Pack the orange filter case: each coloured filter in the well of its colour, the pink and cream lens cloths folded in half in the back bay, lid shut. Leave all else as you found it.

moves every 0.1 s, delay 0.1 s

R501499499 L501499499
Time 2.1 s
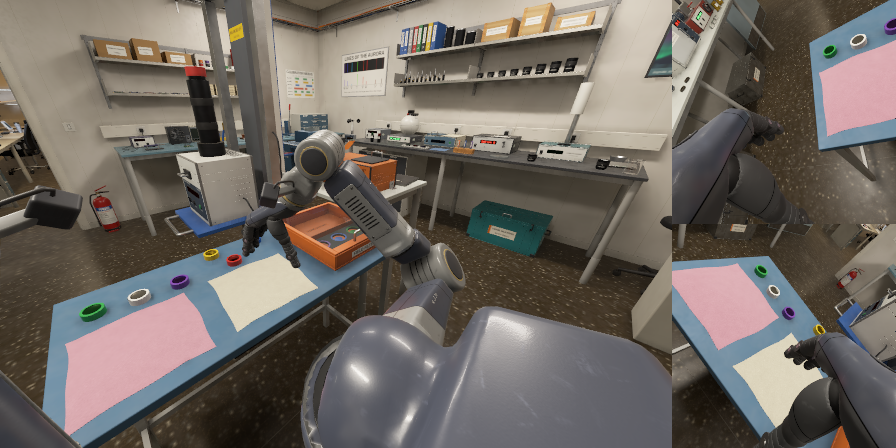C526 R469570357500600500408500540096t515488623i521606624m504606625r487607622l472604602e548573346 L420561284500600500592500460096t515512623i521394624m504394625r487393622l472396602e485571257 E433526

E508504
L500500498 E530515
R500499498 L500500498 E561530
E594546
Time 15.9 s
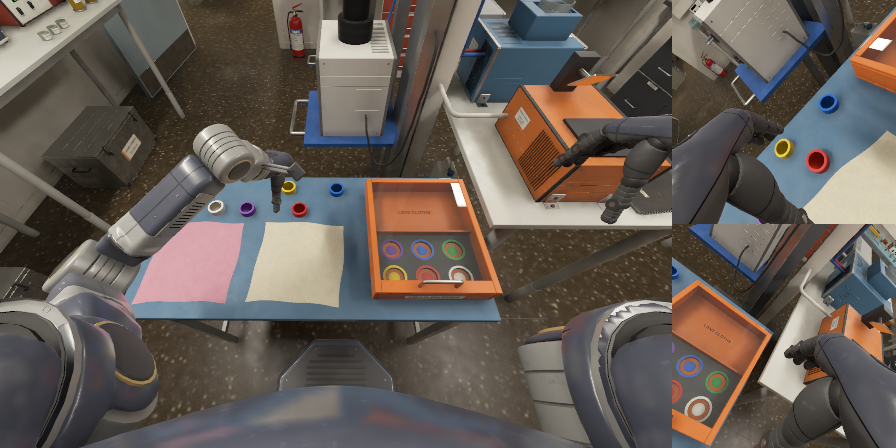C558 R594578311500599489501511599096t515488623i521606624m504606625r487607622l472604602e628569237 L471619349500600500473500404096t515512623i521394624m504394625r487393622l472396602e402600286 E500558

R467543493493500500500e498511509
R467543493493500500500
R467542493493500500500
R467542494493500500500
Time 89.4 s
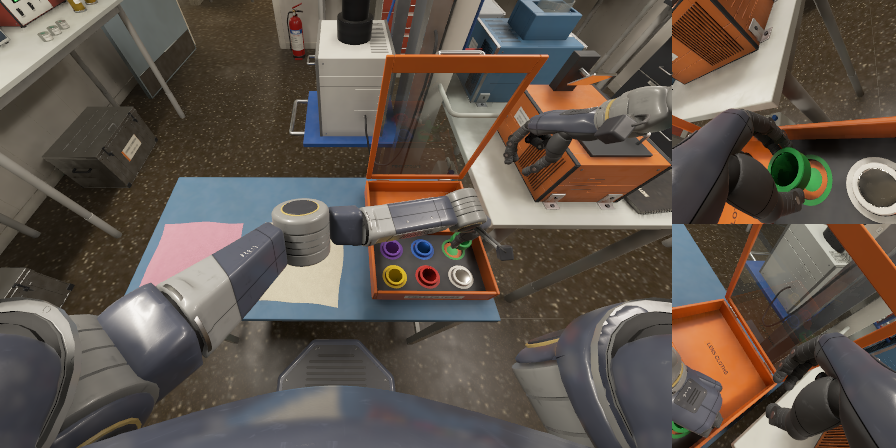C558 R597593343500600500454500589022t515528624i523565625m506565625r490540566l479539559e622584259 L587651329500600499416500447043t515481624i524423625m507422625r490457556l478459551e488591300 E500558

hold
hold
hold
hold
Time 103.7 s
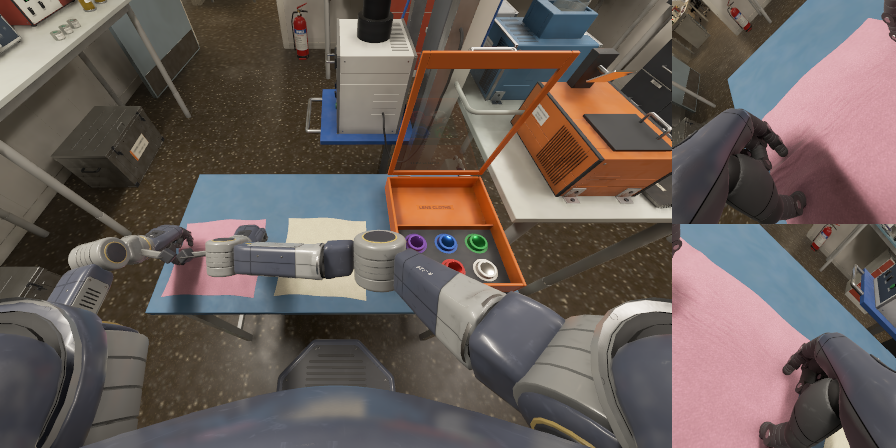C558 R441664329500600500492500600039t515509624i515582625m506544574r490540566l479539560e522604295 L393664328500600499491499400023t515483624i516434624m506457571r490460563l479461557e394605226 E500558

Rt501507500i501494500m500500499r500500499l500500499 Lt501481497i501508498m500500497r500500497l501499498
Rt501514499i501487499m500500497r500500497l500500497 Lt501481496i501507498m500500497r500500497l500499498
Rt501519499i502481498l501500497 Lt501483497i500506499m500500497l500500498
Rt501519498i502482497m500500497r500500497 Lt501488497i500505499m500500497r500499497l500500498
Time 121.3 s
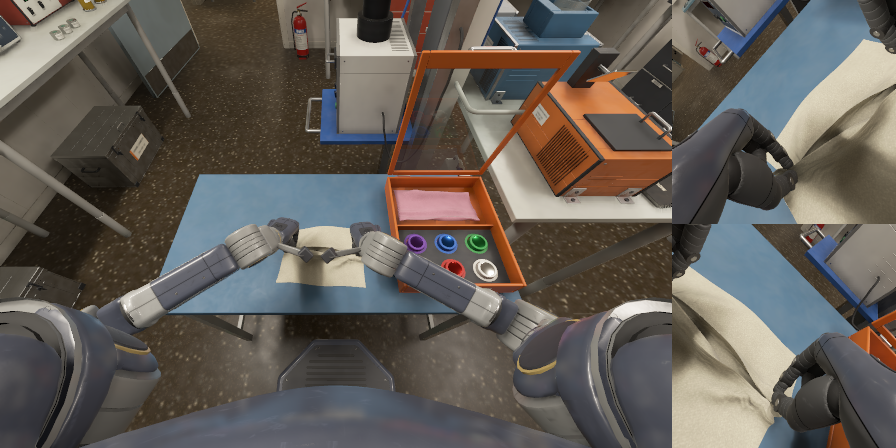C558 R517657326500600499486501599000t515542622i517552624m507545563r490543556l478542551e591620266 L472657329500600500473500404000t516461623i517447623m507455563r489457556l478458551e398610261 E500558

Rt500500502i500500502
Rt500502501i500497500l500500502
hold
Rt500508497i501490497m500500498r500500499l500500499 Li501511496
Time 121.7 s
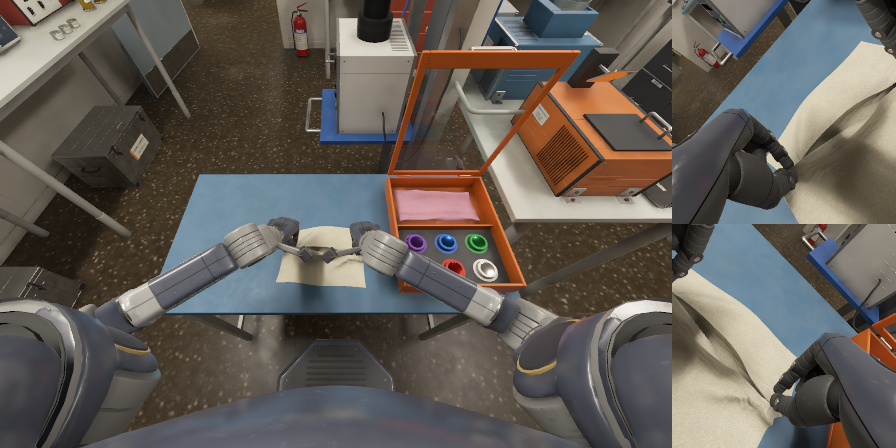C558 R517657326500600499485501599000t515540625i517553626m507544575r490540566l479539559e591620267 L472657329500600500473500404000t516461623i517446623m507455563r489457556l478458551e398610261 E500558

Rt501512496i502488496m500500497r500500497l501500497 L500499499
Rt501505498i501494498m500500497 Li502511496
Rm500500497r500500497l501500497 Li502511496
Rt501504498m500500497r500500497l500501498 L500500500
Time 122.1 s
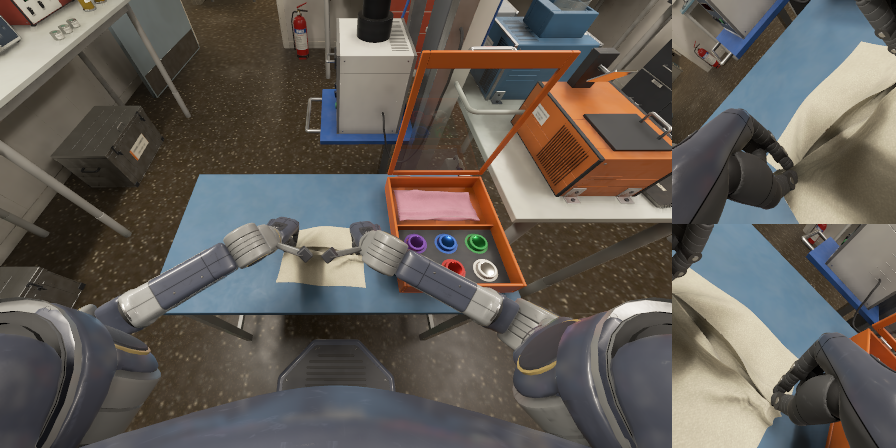C558 R517657326500600499485501599000t515541624i517551626m507544572r490540564l479539557e591620267 L472657329500600500473500404000t515461623i517447623m507455563r489457556l478458551e398610261 E500558

Ri501495498m500500497r500501498 Lt502487495
Ri501496499 Li502512495
Rr500501499 Lt501486495
Rt500504499
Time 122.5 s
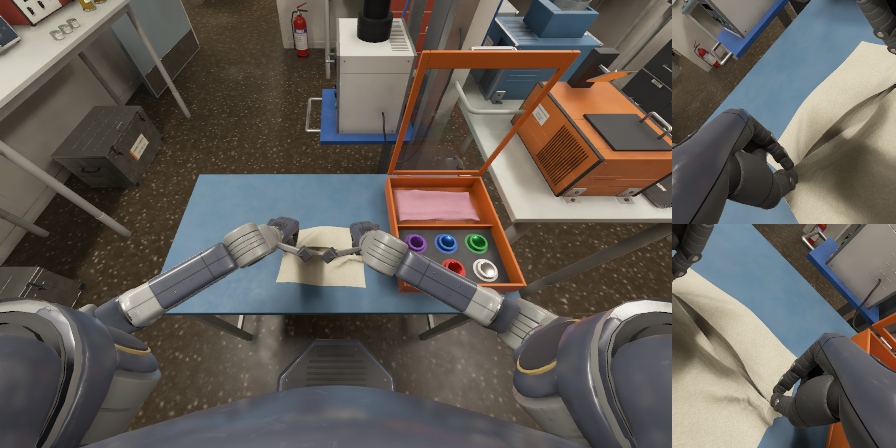C558 R517657326500600499485501599000t515541624i517552626m507544568r490541561l479540555e591620266 L472657329500600500473500404000t515462623i517447624m507455563r489457556l478458551e398610261 E500558

hold
hold
Rt500503499i500498499 L500502499
Rt500493500i499509501m500500502r500500502l500500502 L500504499
Rt500479500i498523501m500500505r500498503l500499504 L500507499
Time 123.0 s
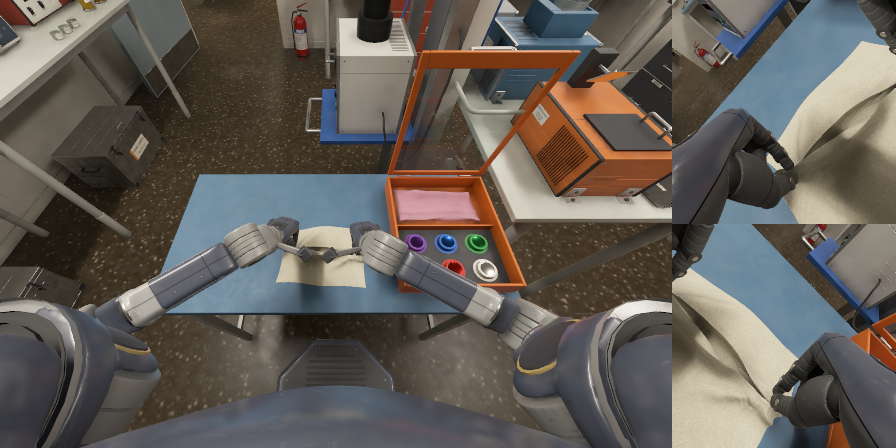C558 R517657326500600499485501599000t515539624i517551625m507544568r490541560l479540555e591620267 L472658329500600500473500404000t515462623i517447624m507455563r489457556l478458551e398610261 E500558

Rt500474500i498528501m500500506r500498504l500499504 L500508499
Rt500480500i499524499r500499503 L500507499
Rt500491499i499511498 L500506499
Rt500498500i500503499r500501501
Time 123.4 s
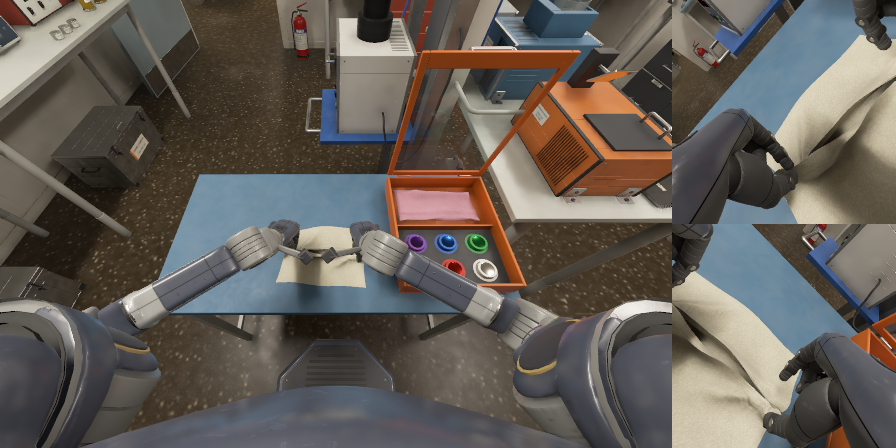C558 R517657326500600499485501599032t515514624i515579627m507544574r490539565l478539559e591620267 L472661329500600500473500404000t515462623i517447624m507455563r489457556l478458551e398611260 E500558

Rr500501501
hold
Ri500499500
R500501499
R500506499
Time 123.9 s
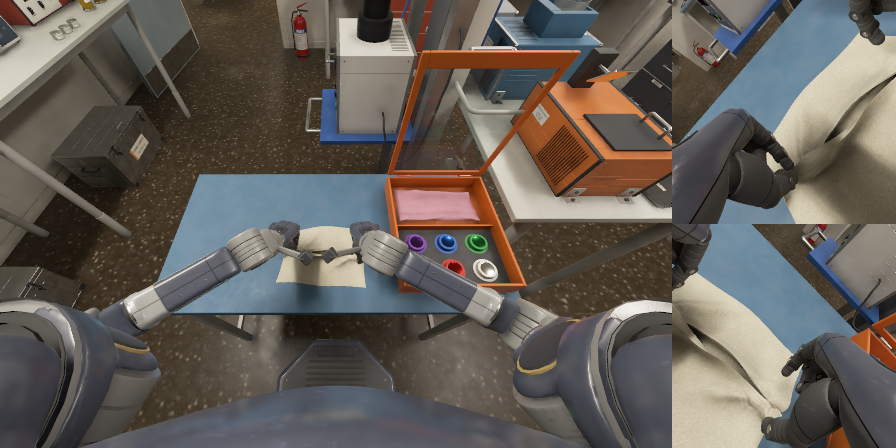C558 R517657326500600499485501599033t515514625i515580626m507544574r490540566l478539559e591620266 L471662329500600500473500404000t515462623i517447624m507455563r489457556l478458551e398611260 E500558

R501511499
R501513499
R501513499
R500511499
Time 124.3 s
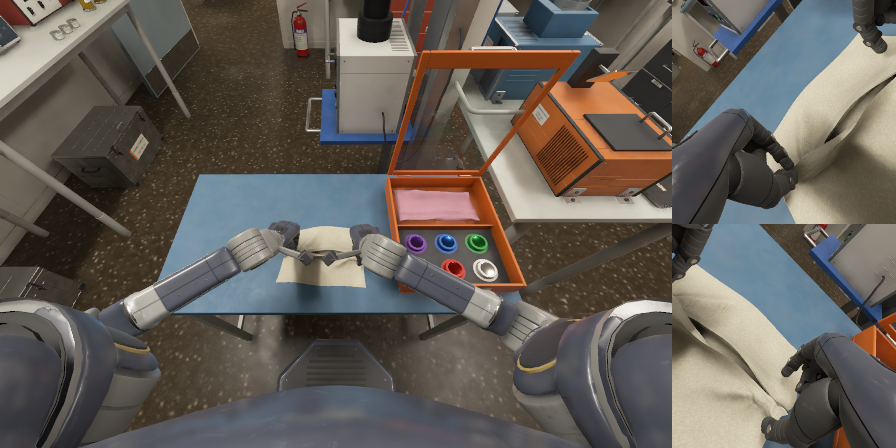C558 R517662326500600499485501599033t515514625i515579626m507544574r490540566l478539559e591621265 L471662329500600500473500404000t515462623i517447624m507455563r489457556l478458551e398611260 E500558

R500509499
hold
Rt501501500
L500500500
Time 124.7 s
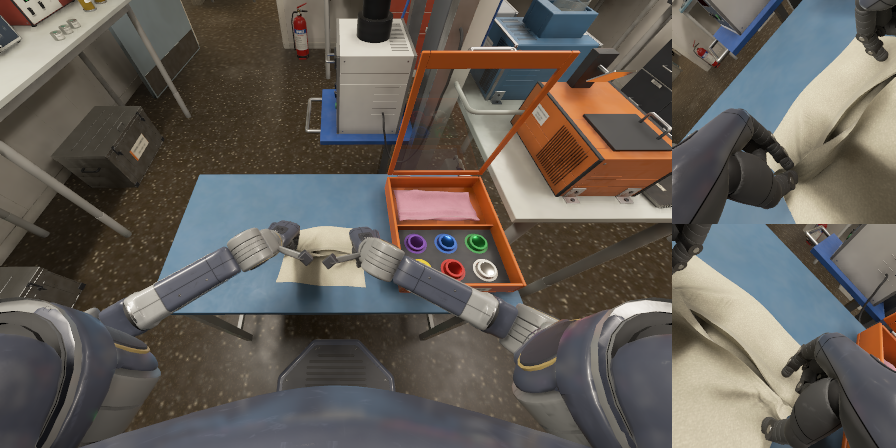C558 R517664327500600500485500599033t514514624i515579625m507544574r490540566l478539559e591621265 L471662329500600500473500404000t515462623i517447624m507455563r489457556l478458551e398611261 E500558

hold
Rt501504500i501496500
Rt500505500i500495500
hold
Ri500494500
Rt501505500
R501504499
Rt501501500i501494500
hold
Ri501493500
Rt501501500
Ri501493500
Ri501492500
Ri501496499
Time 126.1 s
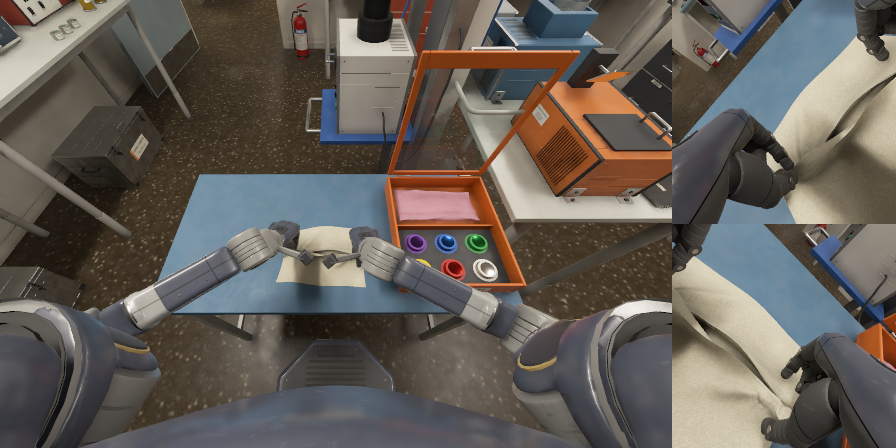C558 R517664327500600501485499599032t515513625i515576626m507544574r490540566l478539559e592621265 L471662329500600500473500404000t515462623i517447624m507455563r489457556l478458551e398611260 E500558

Rt501509499i501489498m500500499r500500499
Rt501516498i502482496m500500497r500500497l501501498
Rt501520497i502479496
Rt502519497m500500497r500500497l501501497
Rt502519497i501492498m500500497r500500497
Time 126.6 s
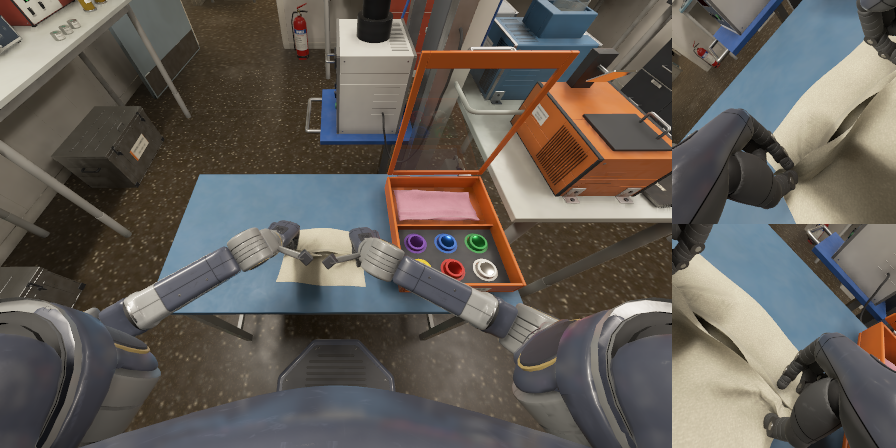C558 R517665326500600499485501599013t514522624i517556622m507544571r490540563l479540557e591621265 L471662330500600500473500404000t515462623i517447624m507455563r489457556l478458551e398611261 E500558

Rt502516497i501495499m500500497l500500498
Rt502515497i501495499m500500497r500500497l500500498
Rt502513497i501495499m500500497l500500498
Rt501511498i500495499m500500497r500501497l500501498
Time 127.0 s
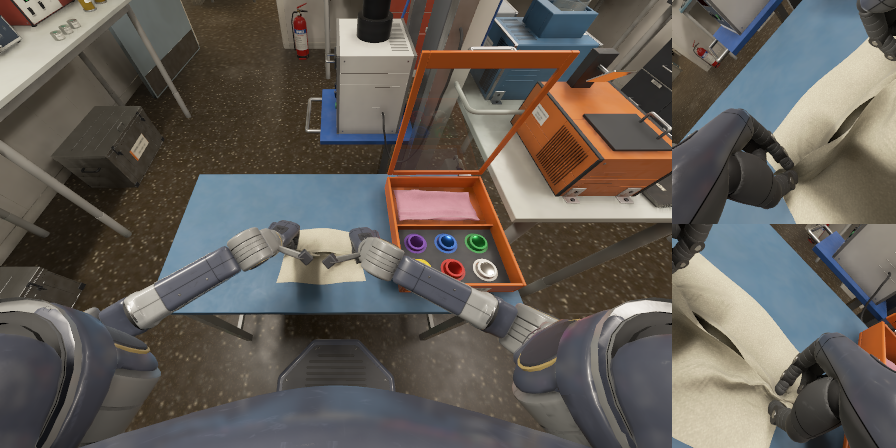C558 R517665326500600499485501599000t515532622i518550621m507544567r490540560l479540554e591621265 L471662329500600500473500404000t515462623i517447624m507455563r489457556l478458551e398611261 E500558

Rt501510498m500500497l500501498
Rt501511498i500495499m500500497r500501498l500501498
Rt501512497i501494498m500501498r500501498l500501498
Ri501493498m500501498
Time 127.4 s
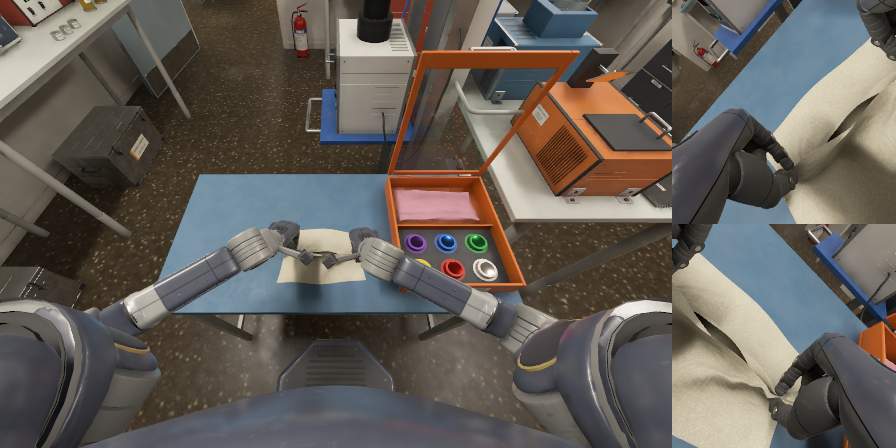C558 R517665326500600499485501599000t515534623i517550622m507545563r490542557l478542551e591621265 L471662329500600500473500404000t515462623i517447624m507455563r489457556l478458551e398611261 E500558

R501502501t501513496i501492497r499501499
R501501501r499501499
R501500500t502514496i502492497
R501498499
R501495499i502491496r500501500
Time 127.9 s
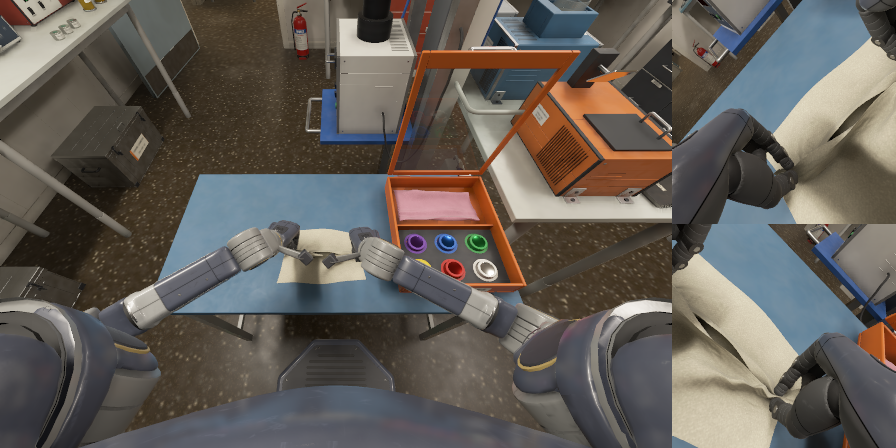C558 R517664326500600499485501599000t515535623i518550623m507545562r490542556l478542551e591621265 L471662329500600500473500404000t515462623i517447624m507455563r489457556l478458551e398611260 E500558

R500491499t502513496i501490496
R500486499t501513496
R500482499i500489496
R500486499t502514495
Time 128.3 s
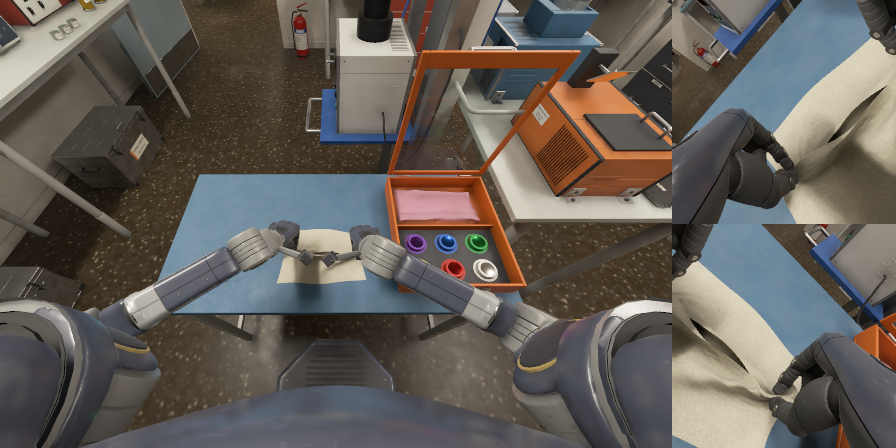C558 R517660326500600499486501599000t515536623i518550623m507545562r490543556l478542551e591621266 L471662329500600500473500404000t515462623i517447624m507455563r489457556l478458551e398611260 E500558

R500494499i502489495
Rt502515495i502489495
hold
hold
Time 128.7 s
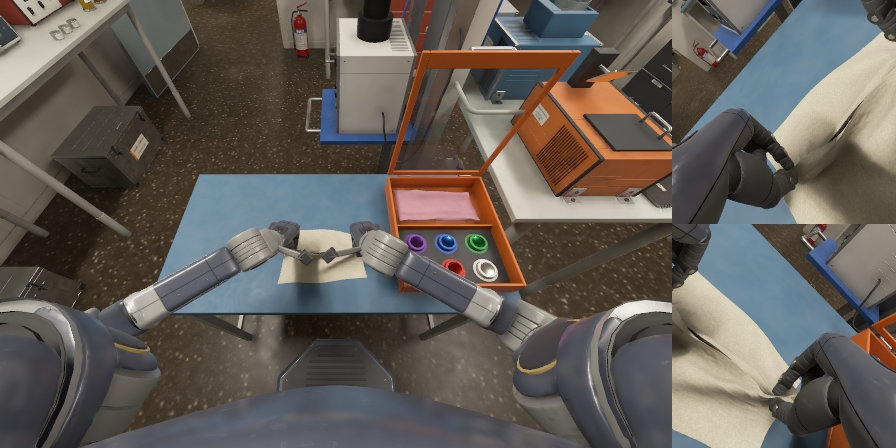C558 R517657326500600499485501599000t514535623i517549623m507545562r490543556l478542551e591621266 L471662329500600500473500404000t515462623i517447624m507455563r489457556l478458551e398611260 E500558

hold
hold
R500500499
hold
Ri502488495
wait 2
R503488502501499500500t502516495 L502487500
R505475505501498500500 L505474502
R508464507500497500500e506490516 L507463503500499500500
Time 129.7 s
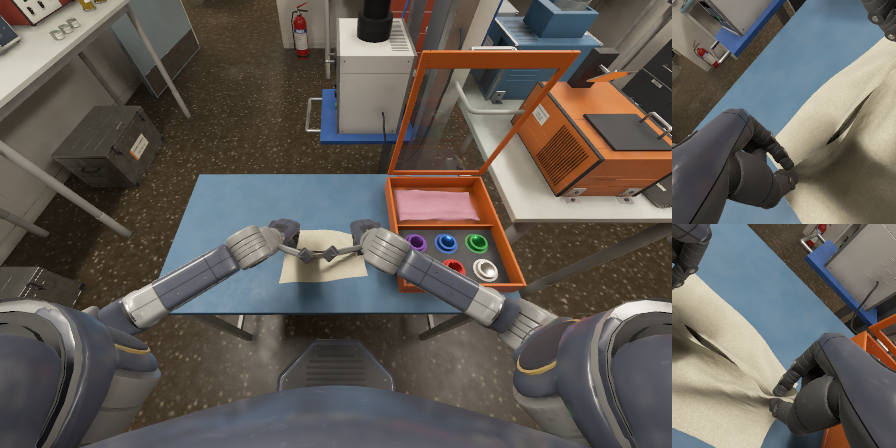C558 R518652328500600500484500599000t514535624i517549624m507545562r490543556l478542551e591620268 L472656330500600500473500404000t515462623i517447624m507455563r489457556l478458551e399611262 E500558

R510458508500496500500t502517495i502487495e508486520 L508456504
R514457510500496500500e510484520 L510453505500499500500
R518459512500496500500 L513454507e509490536
R525464516502497500500t503518494i503486494 L520459510501499500500e515488543
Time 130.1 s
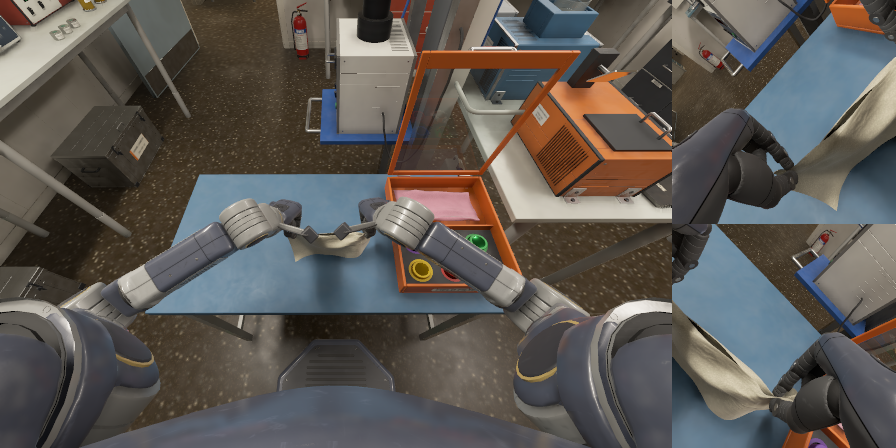C558 R524634332500600500478500598000t514535624i517549624m507545562r490543556l478542551e596613276 L477637332500600500475500403000t515462623i517447624m507455563r489457556l478458551e401608274 E500558

R529472517504498500500 L525466513502499500500e520487544
R521484511 L518480509
R508495503501499500500i503486494 L507492502
hold
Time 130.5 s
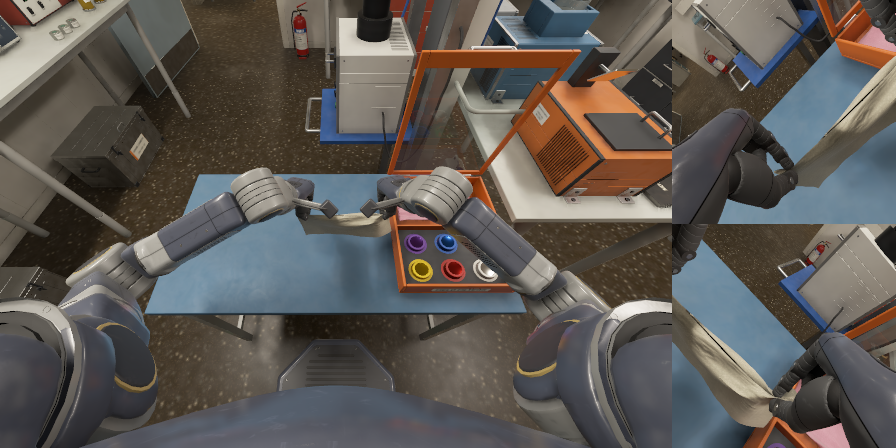C558 R532626337500600503476497597000t514535625i517549624m507545562r490543556l478542551e600609275 L484627336500600501476501403000t515462623i517447624m507455563r489457556l478458551e407604287 E500558

hold
R500499499t503519493
hold
hold
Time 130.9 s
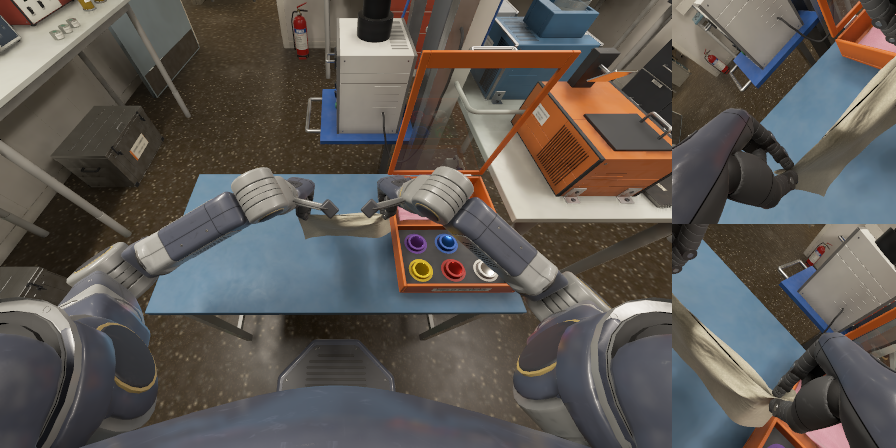C558 R532626337500600504476497597000t514535625i517548624m507545562r490543556l478542551e601609275 L484627336500600501476501403000t515462623i517447624m507455563r489457556l478458551e407604287 E500558

hold
L499500499
hold
hold
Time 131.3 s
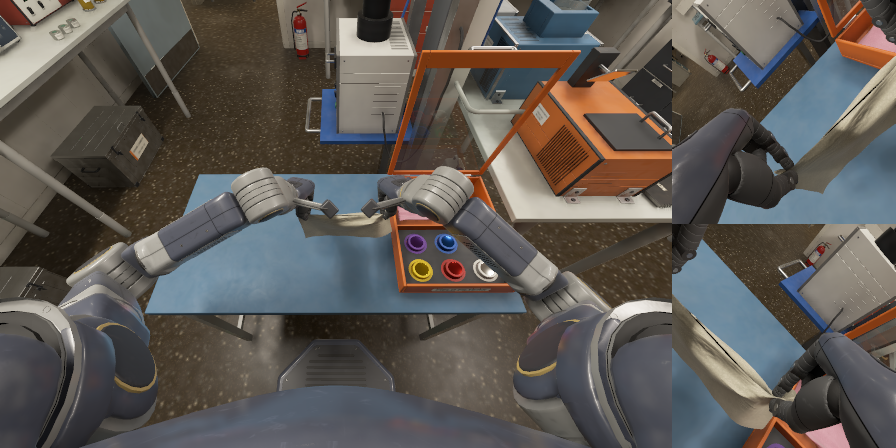C558 R532626337500600504476496597000t514535625i517548625m507545562r490543556l478542551e601609275 L484627336500600501476501403000t515462623i517447624m507455563r489457556l478458551e407604287 E500558

hold
hold
hold
hold
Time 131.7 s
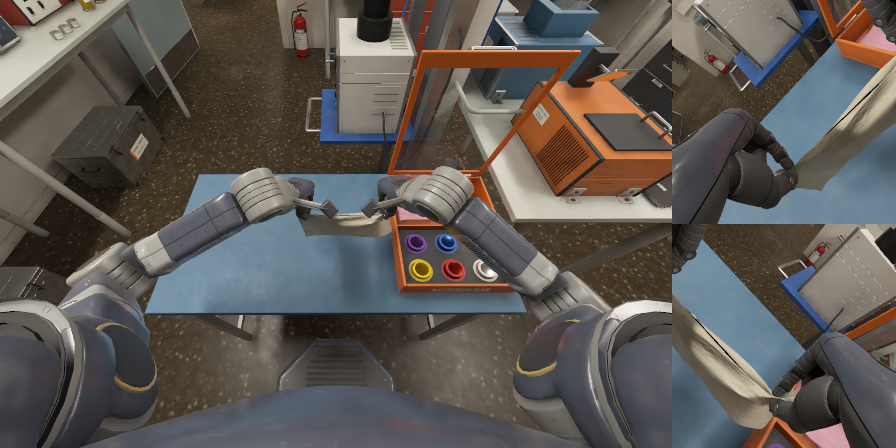C558 R532626337500600504476497597000t514535625i517548625m507545562r490543556l478542551e601609275 L484627336500600501476501403000t515462623i517447624m507455563r489457556l478458551e407604287 E500558

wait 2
R510498504502500500500 L509497504503500500500
R520496509505500500500 L519494509505500500500
R525495512506500500500 L524493511506500500500
R526494513506500500500 L526493513507500500500
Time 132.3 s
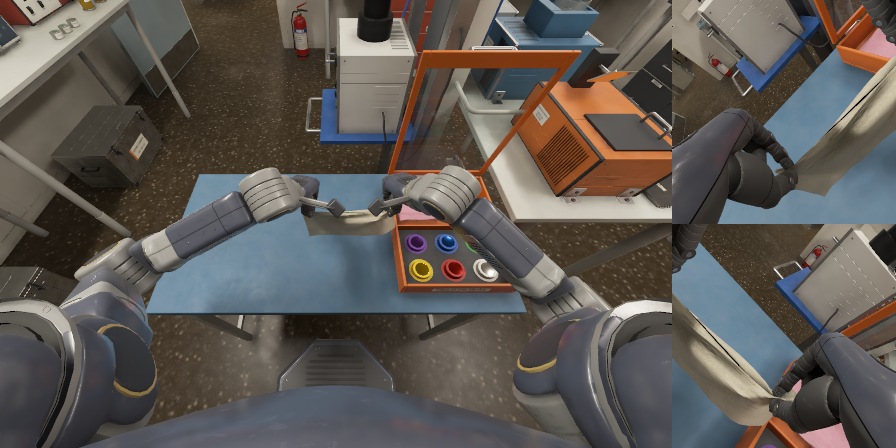C558 R537625340500600508476492597000t514535625i517548625m507545562r490543556l478542551e604609270 L489626339500600506476506403000t515462623i517447624m507455563r489457556l478458551e412603292 E500558

R534494517507500500500 L533492517508500500500e526492524
R542493521508500500500 L542492522508500500500e534488529
R547492524508500500500 L547492525509500500500e540488528
R548492525509500500500i503485494 L548492525509500500500e541489524
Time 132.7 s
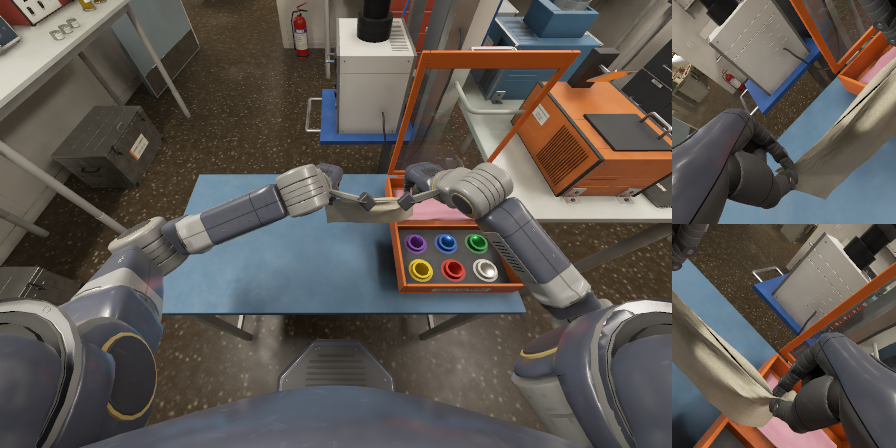C558 R553623349500598518476482595000t514535624i517548625m507545562r490543556l478542551e609608260 L505623348500599517476516404000t515461623i517447624m507455563r489457556l478458551e426599303 E500558

R548493524510500500500 L548492525510500500500e542488521
R547493523511500500500 L548492524511500499500e542487517
R547495523509500500500t503522493i503484493 L548494523510500499500e543487513
R547499523508501500500 L548498523509500500500e545488509
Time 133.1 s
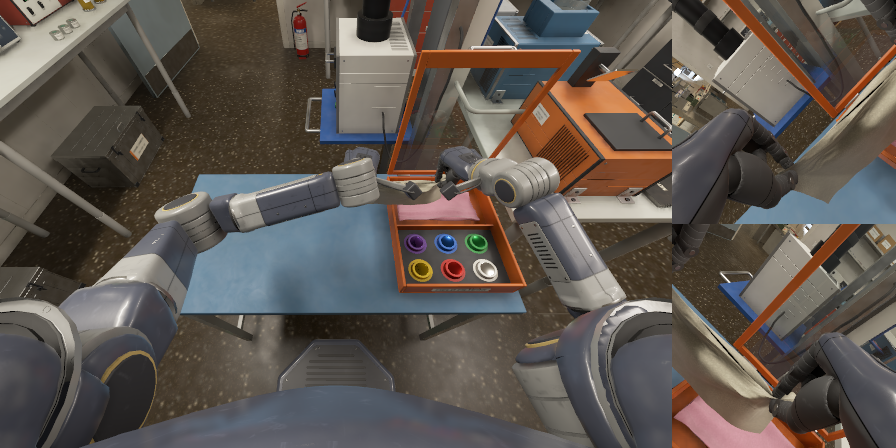C558 R574620360500595532476469592000t514534625i517547624m507545562r490543556l478542551e612605253 L526620360499595530476529408000t515461623i517447624m507455563r489457556l478458551e444593311 E500558

R547503523507501500500 L548502524508500500500e546489505
R547506522506500500500t503523492i503483492 L549505523507501499500e547489501
R546508521506500500500 L549507522507501499500e549489496
R542510519507500499500 L546510520508500499500e550490491
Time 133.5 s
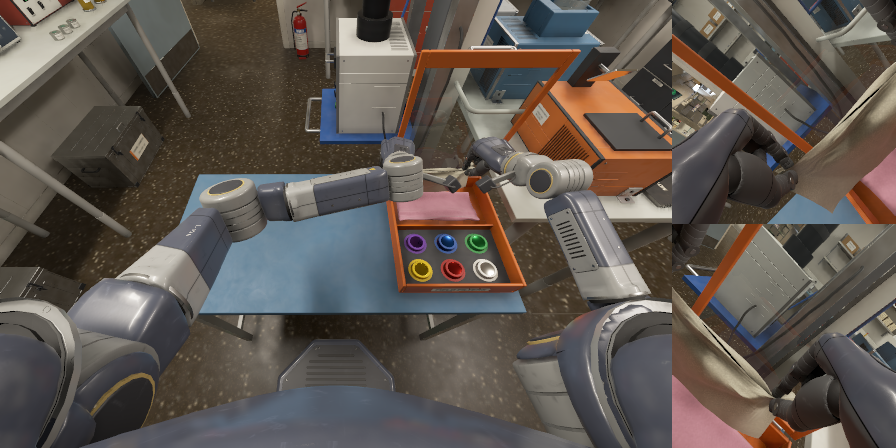C558 R592621370499592540476461589000t514535625i517548625m507545562r490543556l478542551e614602252 L544621369499592539476538411000t515461623i517447624m507455563r489457556l478458551e460589312 E500558

R528519515507500499500 L533518516507500499500
R514527510506500499500 L518526511506501499500
R503531502 L506531503
R498530493500500500500e491513496 L500532495
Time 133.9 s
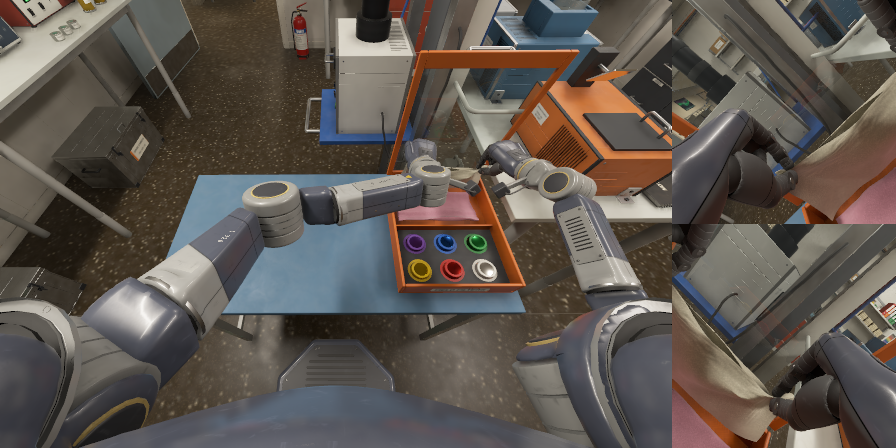C558 R606630377500588548476453585000t514536625i518549625m507545562r490543556l478542551e612604254 L559629378499588547476546415000t515461623i517447624m507455563r489457556l478458551e476588308 E500558

R498528486497500500500e494509492 L499530487498500500500
R500525482495500500500e495507490 L499527482496500500500
R500523480493500500500e498503492 L499524480493500500500
R499521480490500500500 L498521479490500500500
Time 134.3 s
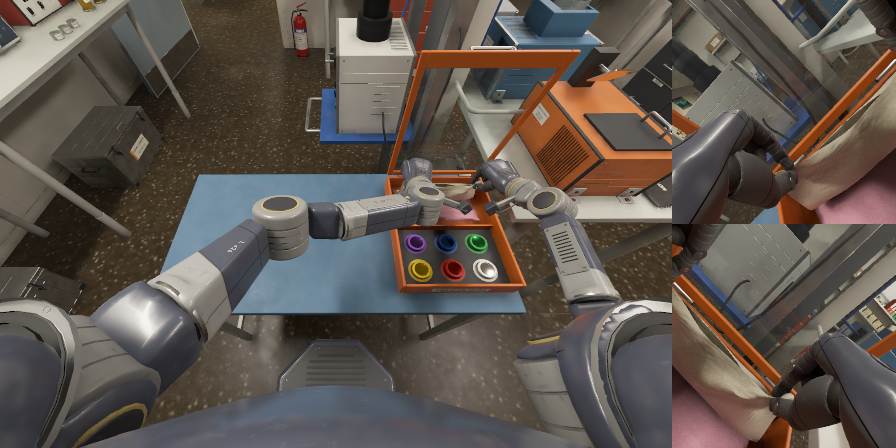C558 R606643373500589545476456587000t514536625i518549625m507545562r490543556l478542551e609609250 L560642373500589545476544414000t515461623i517447624m507455563r489457556l478458551e478593304 E500558

R499518481488500499500 L498518479488500500500
R500516481487500499500 L498517480487500500500
R500513481486500500500 L499514481486500500500
R500510483486500500500 L499511483486500499500
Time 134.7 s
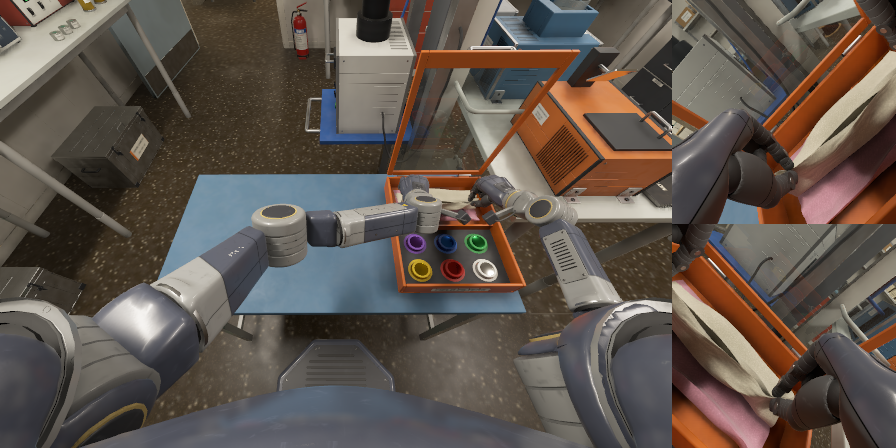C558 R606653363500596527476474594000t514536625i518549625m507545562r490543556l478542551e611607248 L559652363500596527476526407000t515461623i517447624m507455563r489457556l478458551e477597303 E500558

R499508486488500500500 L499509486488500499500
R499506489491500500500 L498507489491500500500
R499503494495500500500 L498503493495500500500
L498500497498500500500
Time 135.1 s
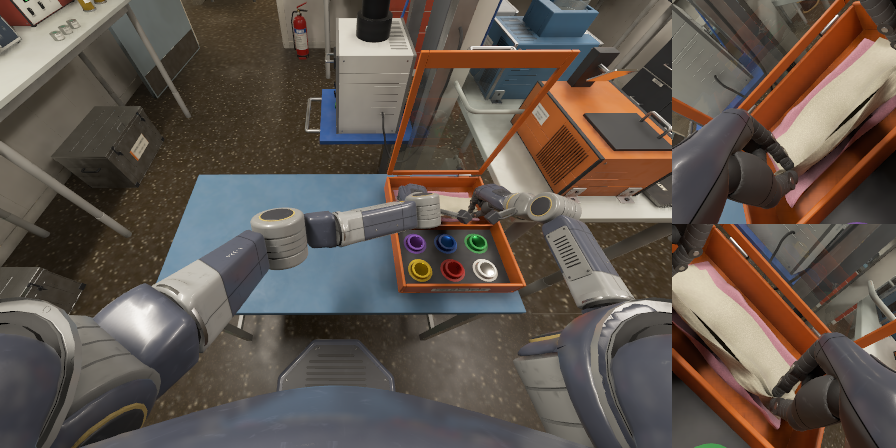C558 R606656357500599512476488596000t514536625i518549625m507545562r490543556l478542551e613604249 L559656358500599512476512404000t515461623i517447624m507455563r489457556l478458551e477598302 E500558

hold
L499499500
hold
hold
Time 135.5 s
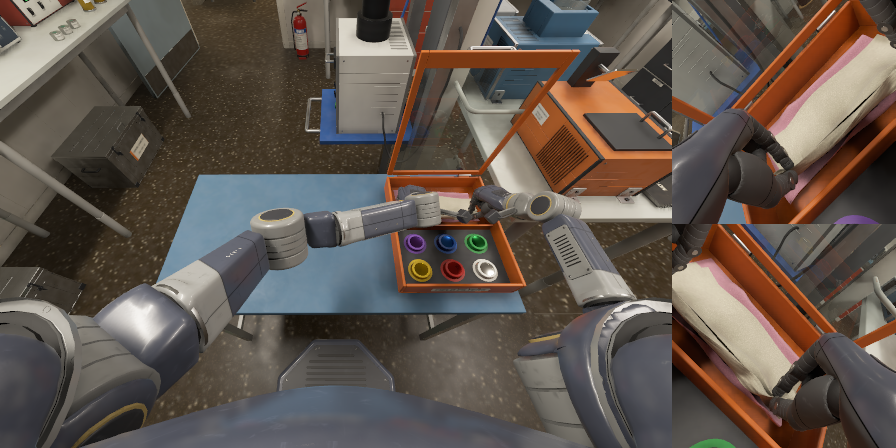C558 R606657357500599510476490597000t514536625i518549625m507545562r490543556l478542551e613604249 L559657357500599510476510403000t515461623i517447624m507455563r489457556l478458551e477598302 E500558

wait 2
R498498499 L498499498
hold
L498499499
hold
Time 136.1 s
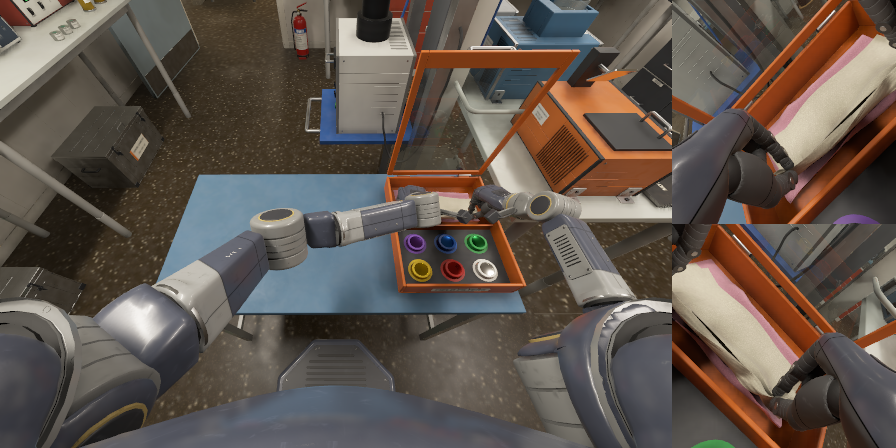C558 R606656357500599511476490597000t514536625i518549625m507545562r490543556l478542551e613604249 L559656357500599510476510403000t515461623i517447624m507455563r489457556l478458551e476598302 E500558

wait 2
Rt503519493i503485493m500500501 Lt501488496i501510496m500500501r500500501
Rt502509497i500497498m500499505r500498503l500499501 Lt500497498i500501499m500501505l501501503
Rt502497499i499510500m499498508r500497507l500499504 Lt500506500i499492501m500501510r500501505l501503505
Rt501492500i498515501m499500506r500498509l501498505 Lt500510501i499489502m500500507r500502505l500502504
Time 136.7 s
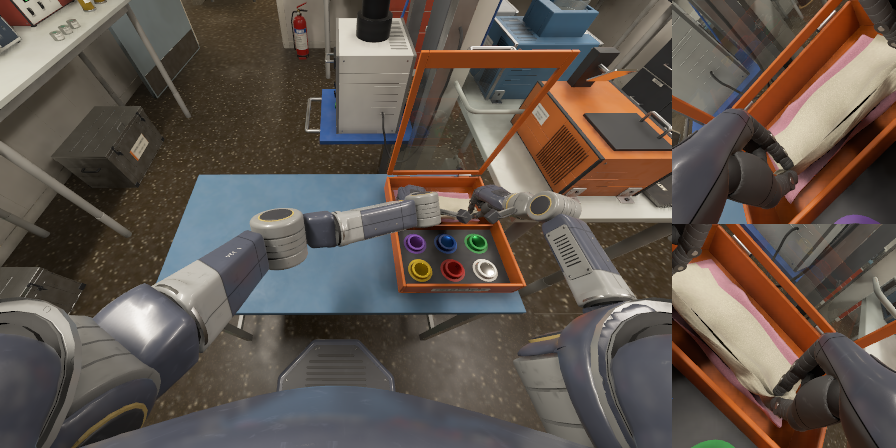C558 R606656357500599511476490597000t514537624i517552625m507544567r490541559l478541552e613604249 L559656357500599510476510403000t515462623i516445624m507457568r490457558l479460554e476598302 E500558

Rt501491500i498515500m500500504 Lt500510502i499489502m500500503r500501504
Ri499509500m500500502l500500502 Li499494501m500500502l500500502
Rt501498500i500502500m500500502l500500502 Lt500502500i499498500r500500502
Rm500500502r500500501 Lm499500502r500500502l501500502
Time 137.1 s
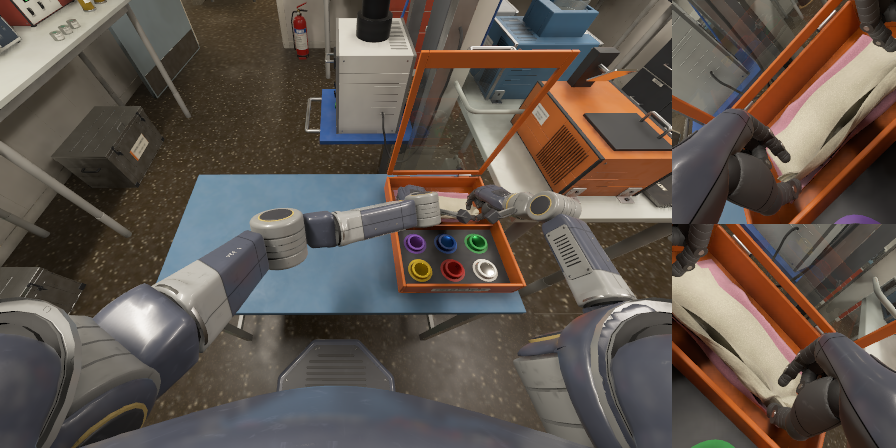C558 R606656357500599511476490597011t515528624i515565625m506544572r490540565l478540557e613604249 L559656357500599510476510403011t515471624i515435625m507456573r490459563l478461557e476598302 E500558

Rt500501500m500500502l500500502 Lm499500502r500500502l501500502
Rm500500502e495506501 Lr500500502
Re490512502 Lm500500501l500500501
R499496498l501499501e490511502 L499496499r500501501l500500501
R499488497e497503501 L499488498r500501501
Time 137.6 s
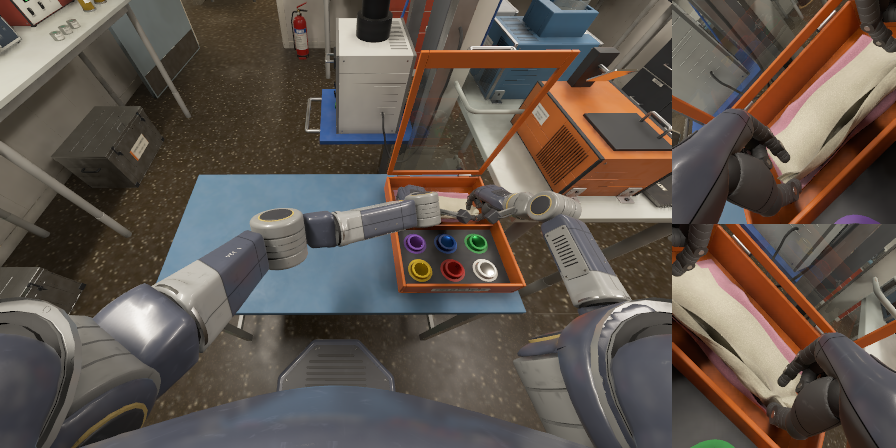C558 R606656357500599511476490597010t515529624i515565625m506544574r490540566l478540559e611607249 L559656357500599510476510403011t515471624i515435625m506457574r490459565l479461559e476598302 E500558

R499478497 L498478497e497492507
R499468496 L495469495e493491510
R499461496 L490463494e488492510
R499453495 L481462493e480495510
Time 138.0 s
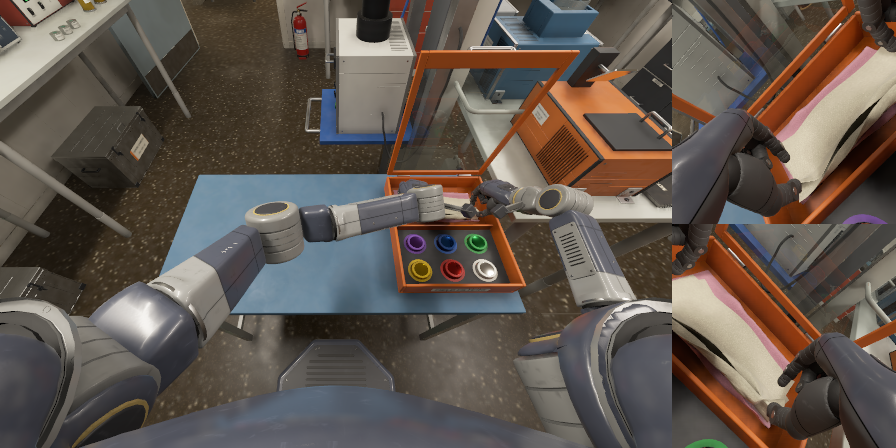C558 R606646356500599511476490597010t515529624i515565625m506544574r490540566l479539559e613604248 L557646356500599511476510404011t515471624i515435625m506457574r490460566l478461560e472595306 E500558

R498446495 L472465492e473498510
R496444496 L462476491499500501500
R493445498 L456486491
R489445501499501500500e514470515 L453492492498500500500
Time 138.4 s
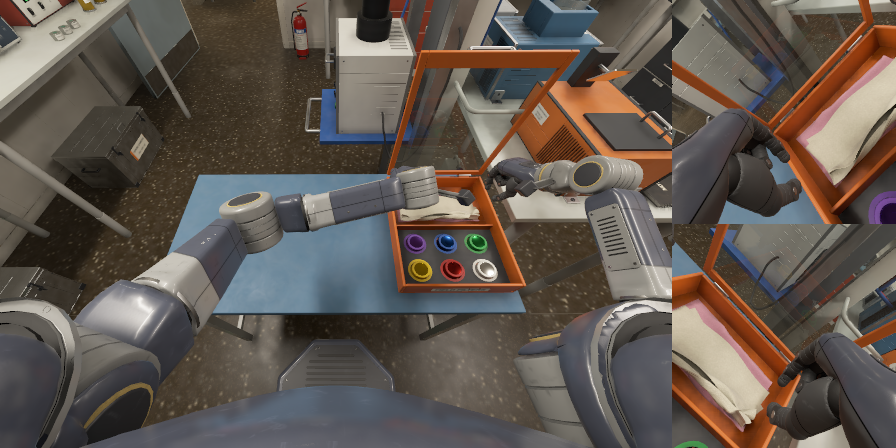C558 R606623354500599511476490597010t515529624i515565625m506544574r490540566l479539559e619595251 L544633353500599510476510403011t515471624i515435625m506457574r490460566l478461560e458596309 E500558

R487446503497503500500e514465520 L452495492498500500500
R484447505496504500500e511464526 L452496491498500500500
R482447507496505500500e508463528 L452496491498500500500
R481447507497505500500e504460529 L452495491498500501500e460507488
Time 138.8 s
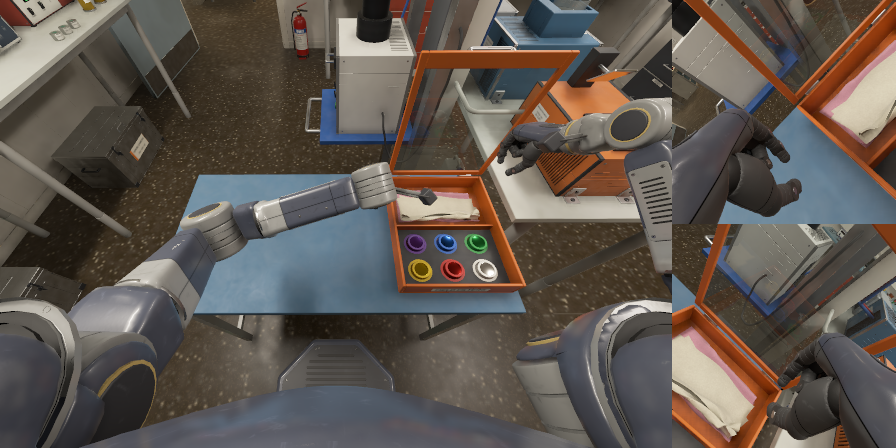C558 R601602356501600507480493598010t515529624i515565625m506544574r490540566l479539559e624583257 L526631349500600508476508403011t515471624i515435625m506457574r490460566l478461560e444601306 E500558

R481448507497504501500e501460529 L452496491498500501500e461506485
R481448507496504501500e497459529 L452496491498500500500e462507481
R481448507496505500500e493458530 L452496491498500500500e464507479
R481449510496506500500e488457531 L452495492498500500500e466505477
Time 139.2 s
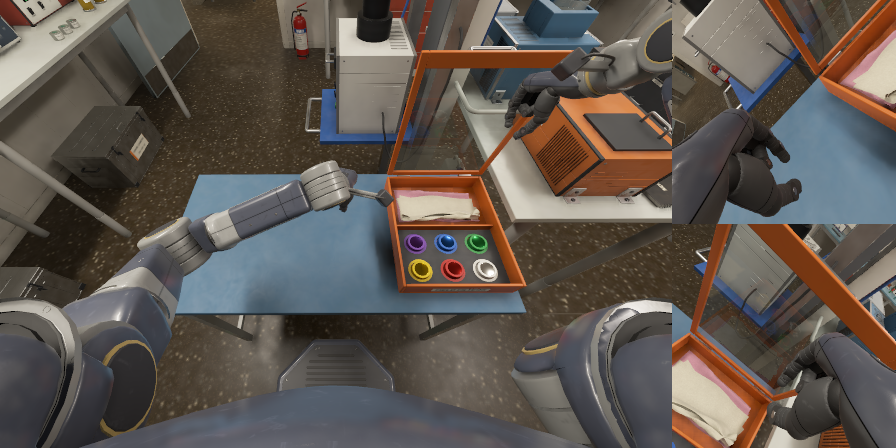C558 R592576360500600501488499599010t515529624i515565625m506544574r490540566l479539559e624561273 L503629345500600505476505403011t515471624i515435625m506457574r490460566l478461560e422605297 E500558

R481452515496506500500e482458533 L452495492498500501500e467505474
R482457526497504499500e473468541 L453495492498500501500e469503472
R484465537497504500500e463482550 L453496491498500500500e470502470
R486475545497504500500e456483550 L453496492498500500500
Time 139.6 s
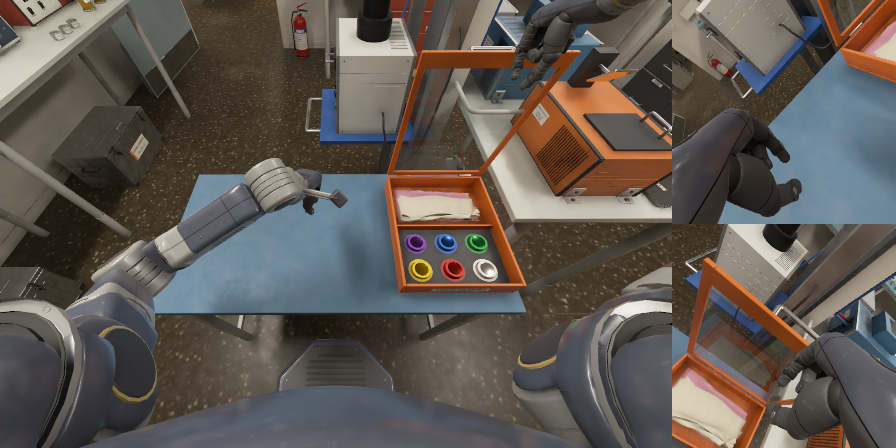C558 R585557369500600495495505600010t515529624i515565625m506544574r490540566l479539559e613547291 L483627342500600503476503403011t515471624i515435625m506457574r490460566l478461560e408607284 E500558

R488484547497504499500e453483543 L455496492498500500500
R493493542e457487534 L462495493
R497501535 L472496494499500501500
R501504528 L486498496499500501500
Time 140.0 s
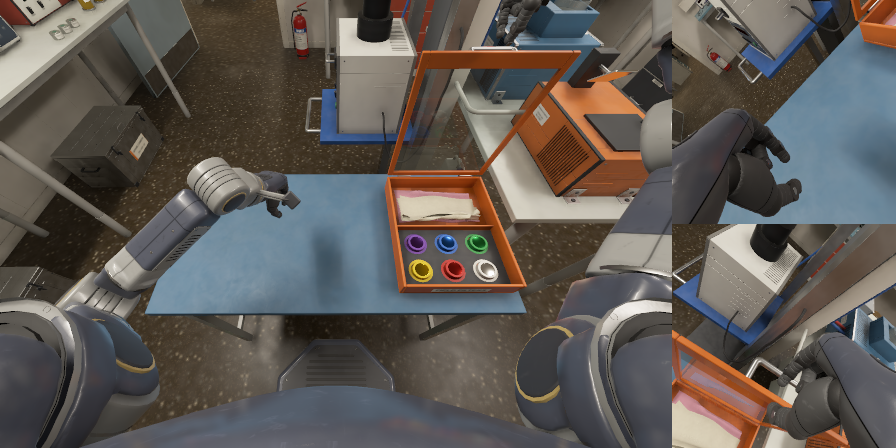C558 R580551386500600491500509600010t515529624i515565625m506544574r490540566l479539559e598541303 L467626339501600501476501403011t515471624i515435625m506457574r490460566l478461560e401607273 E500558

R503505521
R503503510
R502501502
hold
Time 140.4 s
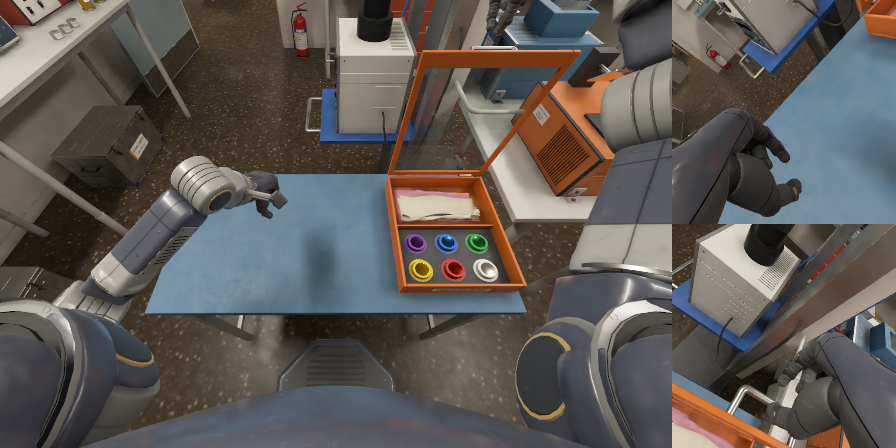C558 R580552396500600491500509600010t515529624i515565625m506544574r490540566l479539559e589538308 L463625338500600500475500403011t515471624i515435625m506457574r490460566l478461560e399607271 E500558

L500499499
hold
hold
L501500500
